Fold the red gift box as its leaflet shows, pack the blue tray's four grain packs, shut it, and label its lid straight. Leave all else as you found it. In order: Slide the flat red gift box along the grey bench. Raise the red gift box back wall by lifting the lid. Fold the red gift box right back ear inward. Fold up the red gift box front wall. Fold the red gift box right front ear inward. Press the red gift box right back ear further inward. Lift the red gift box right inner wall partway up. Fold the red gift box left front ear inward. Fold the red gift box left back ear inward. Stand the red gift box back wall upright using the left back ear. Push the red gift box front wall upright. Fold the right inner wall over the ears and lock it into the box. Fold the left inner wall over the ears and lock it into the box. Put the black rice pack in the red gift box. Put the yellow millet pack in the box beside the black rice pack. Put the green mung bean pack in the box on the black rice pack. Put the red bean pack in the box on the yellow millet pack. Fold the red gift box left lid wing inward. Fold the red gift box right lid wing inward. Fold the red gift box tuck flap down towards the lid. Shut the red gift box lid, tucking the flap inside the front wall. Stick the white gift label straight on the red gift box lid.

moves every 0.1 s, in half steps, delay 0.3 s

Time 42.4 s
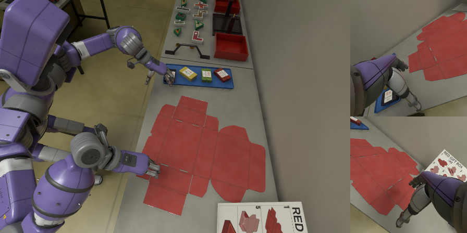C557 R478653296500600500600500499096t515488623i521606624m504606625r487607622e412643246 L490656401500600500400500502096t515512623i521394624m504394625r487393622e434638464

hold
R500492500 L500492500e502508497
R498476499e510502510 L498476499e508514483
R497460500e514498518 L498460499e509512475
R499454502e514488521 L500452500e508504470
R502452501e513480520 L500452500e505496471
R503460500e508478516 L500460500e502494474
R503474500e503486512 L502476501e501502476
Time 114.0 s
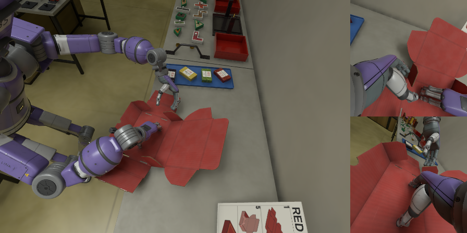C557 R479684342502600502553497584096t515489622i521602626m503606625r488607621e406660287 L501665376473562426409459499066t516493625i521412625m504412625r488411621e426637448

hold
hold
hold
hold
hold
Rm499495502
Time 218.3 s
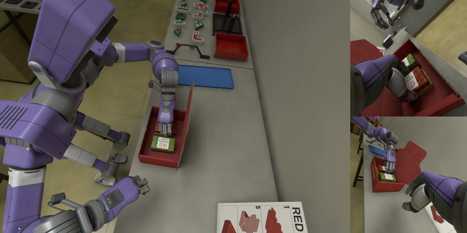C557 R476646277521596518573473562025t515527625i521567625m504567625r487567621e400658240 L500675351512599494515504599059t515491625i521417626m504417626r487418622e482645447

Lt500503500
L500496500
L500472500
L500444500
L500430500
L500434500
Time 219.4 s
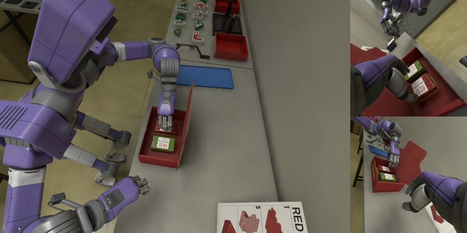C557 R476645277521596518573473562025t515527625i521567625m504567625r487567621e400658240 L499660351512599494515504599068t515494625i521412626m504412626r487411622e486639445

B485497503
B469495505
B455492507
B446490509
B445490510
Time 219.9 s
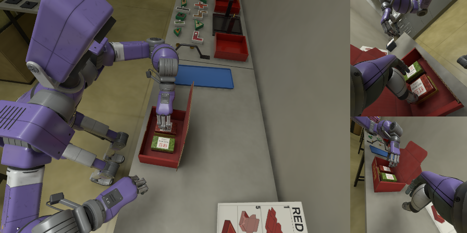C557 R474646277520596518573473563025t515527625i521567625m504567625r487567621e398658240 L496660352511599495515504599068t515494625i521412626m504412626r487411622e483639445

B448491509
B457492507
B471495505
B488498503
hold
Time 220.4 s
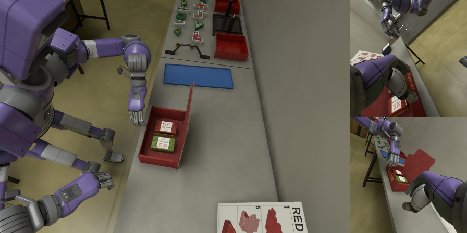C557 R447645280520596519571472565025t515527625i521567625m504567625r487567621e375658241 L468660356512599495511504599068t515494625i521412626m504412626r487411622e454639448

hold
hold
hold
hold
hold
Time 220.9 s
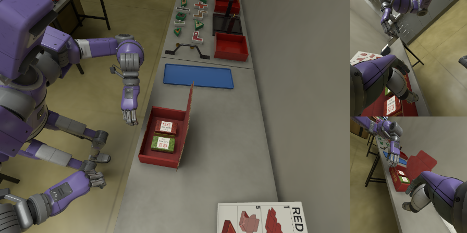C557 R443646281520596519571473565025t515527625i521567625m504567625r487567621e369658241 L463660356512599495511504599068t515494625i521412626m504412626r487411622e445639449

R527476523500512500500 L528490532493490502500
R555452547501524498500 L555480563489478504500
R560446553500526497500 L564478571488476506500
R552456545500524497500e540418478 L552484560489480504500
R549458538501524498500e566458496 L550484553489480504500
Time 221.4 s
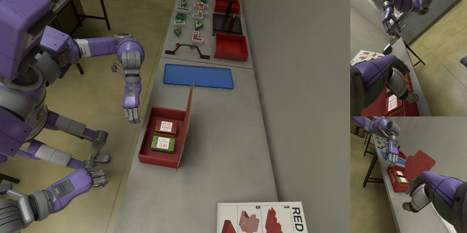C557 R447642284521596518574473561025t515527625i521567625m504567625r487567621e370655239 L467658360511599493506507600068t515494625i521412626m504412626r487411622e444639451

R548458539502522497500e593492513 L550484553490480503500
R556452545502524497500 L555482560489480504500
R563448553501528498500 L560478569488478506500
R569438558500530497500 L568476575485474506500
R571436562500532497500 L570478574484472508500
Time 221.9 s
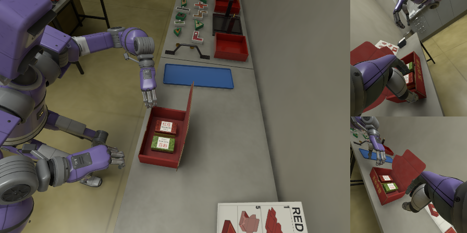C557 R461631295525596513585472544025t515527625i521567625m504567625r487567621e385639235 L481654376510598485486516598068t515494625i521412626m504412626r487411622e435637461

R571438562500532497500 L563480559484472511500t500503500i500497500m500497500r500497500e491490508
R571438562500532497500 L554484534483474515500
R572438560500532497500 L548488517481474518500
R572446560500530497500e566428576 L542494507480476520500
R574454562500526500500e551424575 L542492504479476521500
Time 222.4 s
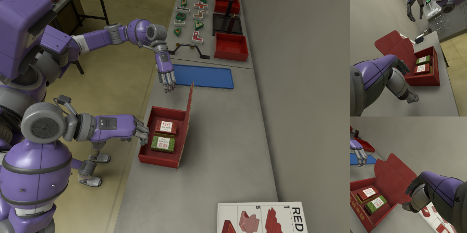C557 R479615310529596506594471519025t515527625i521567625m504567625r487567621e418630250 L498648392506596473462527588071t515496625i521410626m504410626r487410622e431635465

R576468566500520503500 L539492505479478521500
R582480570501516506500 L539494505479478521500
R582490573501512508500 L541496506480476520500
R586494576501510511500e526448601 L541498506479476521500
R586494576503510510500e517442606 L538498506479476521500
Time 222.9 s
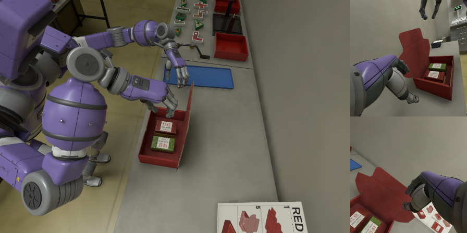C557 R498603327528596499596472496025t515527625i521567625m504567625r487567621e436611272 L508645394495589455439533572073t515497625i521409626m504409626r487408622e434637462

R580500569502510507500e512454610 L538498506479476521500
R560520553501508506500 L538500506479476521500
R537528531502504504500 L537502508479476521500
R517520511 L534500506479476521500
R506510502 L534500506480476520500
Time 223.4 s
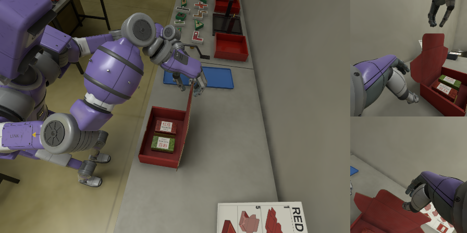C557 R519601346518598496597481486025t515527625i521567625m504567625r487567621e443598300 L519644395490577437419531550073t515497625i521409626m504409626r487408622e437638459

L532502507480478520500
L532504507479476521500
L531504506480476523500
L531504506480476523500
L531504506479476521500e505498496
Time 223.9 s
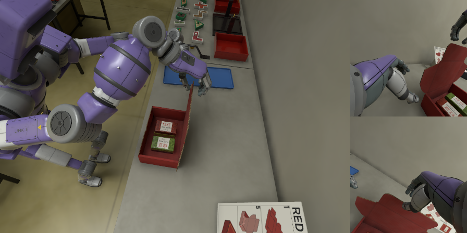C557 R522605348517598497597483484025t515527625i521567625m504567625r487567621e443598307 L528644396492561421406521526073t515497625i521409626m504409626r487408622e439640456

L532508502477480520500
L537510491477486517500
L542514469478496516500
L541514446481508508500
L529514429486516502500
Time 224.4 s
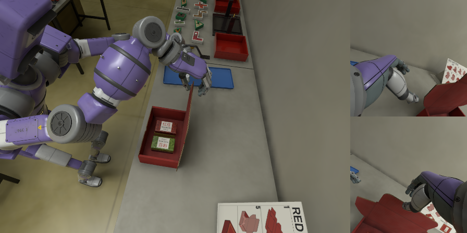C557 R522605348517598497597483485025t515527625i521567625m504567625r487567621e443599307 L536645397498543410400504504073t515497625i521409626m504409626r487408622e440640454

L508510418491514498500
L491502430
L491500463500502500500
hold
hold
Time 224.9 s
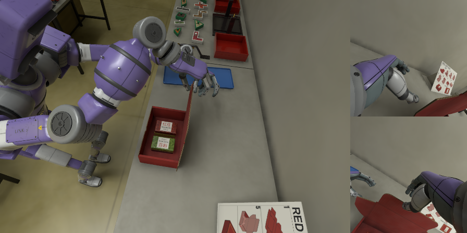C557 R522605348517599497597483485025t515527625i521567625m504567625r487567621e443599306 L543647380489531405401500512073t515497625i521409626m504409626r487408622e451643437

hold
hold
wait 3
R500530500t500503500i500497500m500497500r500497500
R500562500t501507499i500498500m500498500 L496500502
R500578500t500503500i500499500m500498500r500499500
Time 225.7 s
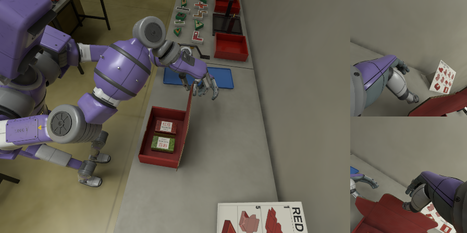C557 R522605348517598497597483485025t515527625i521567625m504567625r487567621e443599306 L542647378488531406401500512073t515497625i521409626m504409626r487408622e450644437

R500572503t500505499i500498500m500498500r500497500 L494500501
R500550503t501513496i500492498m500496498 L493498502
R500530500t500503500i500496500m500495500r500496500 L493500502
Rt500500501i500497500r500496500 L494500501
R500504500t499493502i500499501m500497501r500495500 L494500501
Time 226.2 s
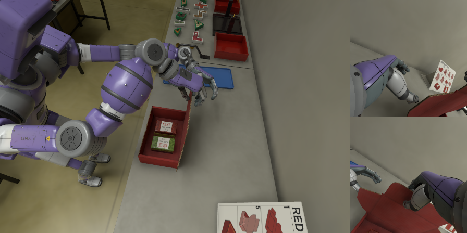C557 R522620349517598497597483485015t515533624i521564625m504564625r487563621e445608302 L541647378488531406401500512073t515497625i521409626m504409626r487408622e450644438

Rt500495501i500497501m500495500r500495500 L493500502
Ri500496500m500495500r500495500 L493500502
Ri500495500m500495500r500495500 L494500501
Ri500494500m500495500r500495500 L494500501
R500504500i500495500 L494500501
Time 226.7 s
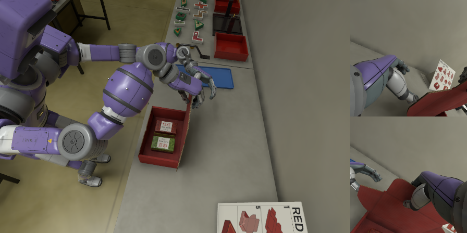C557 R522623349517598497597483485010t515532624i521558626m504557625r487556622e446611301 L539647378488531406401500512073t515497625i521409626m504409626r487408622e449645440

R500508500t501510498i500496498m500498499 L493498502t500501499m500500499
R500512500t502522493i499491495m500495497 Le494496511
R500514500t503532487i499486493m501492496r500496500e499500492 L492500501
R500512500t504531485i498484492m501491495r501494497e497498490 L476500499
R500512500t504529486r502492496e500508497 L458500493
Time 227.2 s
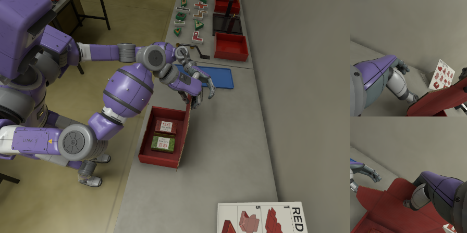C557 R522624349517598497597483485000t515535624i521550625m504551625r487551622e446611301 L538647379488531406401500512073t515496624i521409626m504409625r487408622e447646442

Rm500491495r502492496e500506497 L446498479t499503500
Ri496483491r502493497 L445500463t500504500
L453500449500496500500t501505500
L468500440500494500500
L489500436500494500500t501506500
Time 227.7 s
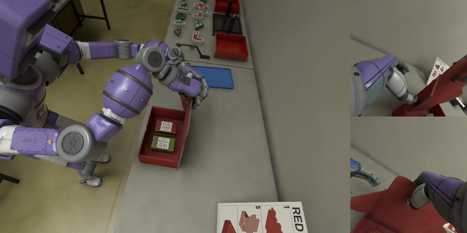C557 R522624349518598497597482485000t516538623i523550624m505551625r487551622e445611299 L529647376489531406401500512071t514495624i521409626m504409625r487408622e442646449

L506500434500494500500
L519502442e527490468
L531502453
L531502466t502498501
L524502478t502497501
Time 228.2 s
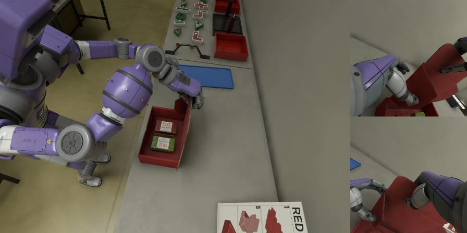C557 R522624349518598497597482485000t515539623i520550624m505551625r488551622e445611299 L524647361493531405400500508077t514501624i521409626m504409625r487408622e441646450

L513500490500498500500t502495501
Rt504527487r501492496 Lt502495501
L503502500t502494500
Lt501494500
hold
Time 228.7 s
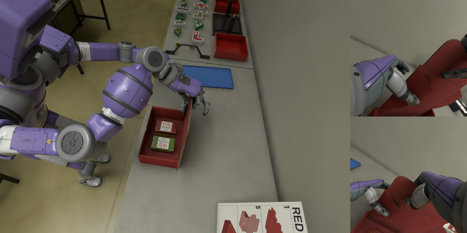C557 R522624349518598497597482485000t515539623i520550624m505551625r488551622e445611299 L529647355493531405400500507078t515501624i521409626m504409625r487408622e447645443

Lt501495500
Lt500496500
hold
Lt500495501
hold
hold
Lt500495500
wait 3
L502500501t499495500
Rt505527488r501491495 L491500511
L482500524
L472500544500504500500
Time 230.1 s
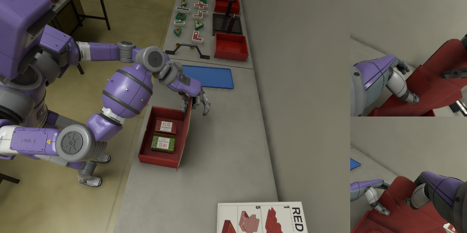C557 R522624349518598498597482485000t515539623i520550624m505551625r488551622e445611299 L529647355494531405400500507074t516498624i521409626m504409625r487408622e447645443

L471498561500506500500
L485500572500508500500
L501500571499508502500t500501500
L506502545t500503500
L503502515500502500500t500504500
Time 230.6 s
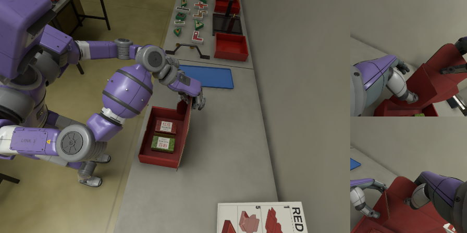C557 R522624349518598498597482485000t515538623i520550624m505551625r487551622e445611299 L524646363492531405400500508070t515494624i521409626m504409625r487408622e441646450

hold
hold
hold
hold
L504502498
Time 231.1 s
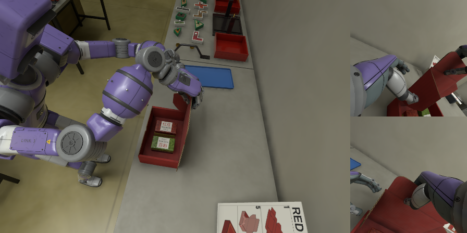C557 R522624349518598498597482485000t515538623i520550624m505551625r487551622e445611299 L524646373489531406401500512073t515497624i521409626m504409625r487408622e439647453

hold
hold
hold
R504506498t502514495i500492497m500495498r501496498 L483486515510488500500t500499500i500499500r500504500
R504500498t501500500i500499500m500499500r500499500 L465470529519474502500t501492500i500503500m500502500r500506500
R502494497t500499500i500501500m500501500r500501500 L452458539523470503500t500498500i500501500r500501500
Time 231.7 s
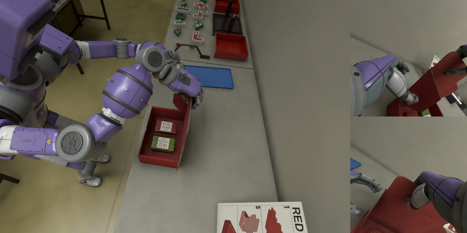C557 R522624349518598498597482485000t515538623i520550624m505551625r487551622e445611299 L524647373488531406401500512074t515497624i521409626m504409625r487408622e439647452

R500484497t500499500i500501500m500502500r500501500 L450460535523470503500t500495500i500506500m500505500r500504500
R501450496t500499499i500502499m500502499r500502500 L454460533523472503500t500496500i500504500m500505500r500505500
R500416493t500499500i500503500m500503500r500503500 L460460530523472500500i500506500m500507500
R496408482504502501500t500492500i500510500m500511500r500510499 L470458520526478499500t500496500i500504500r500505500
R494426465512506501500t500496501i500506501m500507501r500508499 L484458505528486496500t500496500i500506500m500505500r500505500e511470496
